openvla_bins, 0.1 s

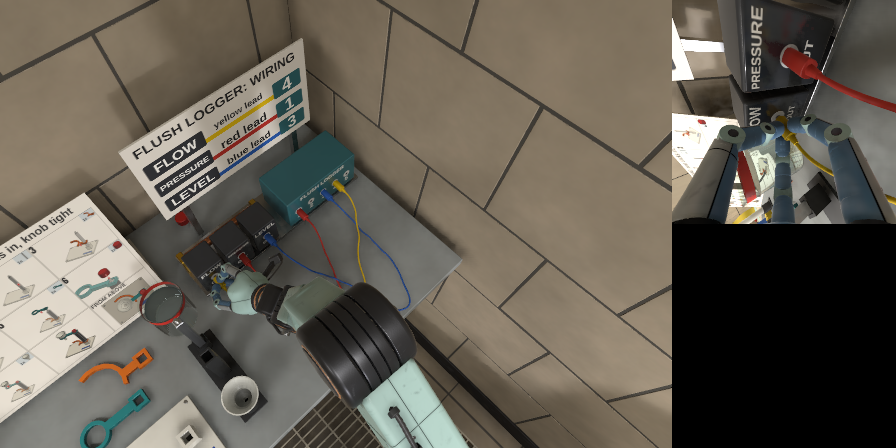R -253 131 991, -71 -11 69, 18 93 33, 8, tips 0 -8 143, 13 6 145, -12 5 145. Base. Camera 995, -1 -48 -88

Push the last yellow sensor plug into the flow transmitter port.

128 128 128 128 128 128 0 128 128 128 127 128 127 128 128 127 128 128 128
